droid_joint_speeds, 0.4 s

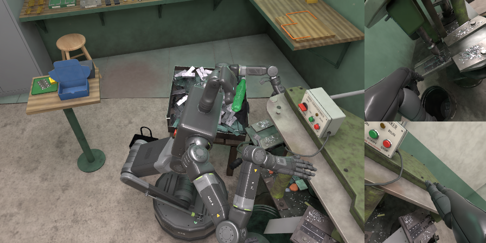R joints 80 54 -32 139 58 -98 53, 460 -198 987, 33 5 -94, 93 17 34, 29, tips 56 104 74, 27 143 97, 5 153 102, -17 142 102, -40 122 85. L joints 15 70 3 85 100 -67 -53, 472 493 729, 4 -3 -100, -74 67 -5, 70, tips 15 12 123, 15 -102 125, 6 -44 75, -10 -40 66, -22 -39 60. Torso joints 149. Base. Camera 196 -897 2017, -17 65 -74, 97 23 -2

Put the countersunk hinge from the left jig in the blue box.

[0.00, 0.00, 0.00, 0.00, 0.00, 0.00, 0.00, 0.69, 0.000, 0.000, 0.000, 0.000, 0.000, 0.000, 0.000, 0.000, 0.000, 0.000, 0.000, 0.000, 0.000, 0.000, 0.000, 0.76, -0.31, -0.58, -0.19, -0.25, -0.20, -0.07, 0.50, 0.000, -0.042, 0.000, 0.001, 0.039, 0.004, 0.000, 0.000, 0.000, 0.000, 0.000, 0.000, 0.000, 0.000, 0.000, 0.000, 0.000, 0.000, 0.000]
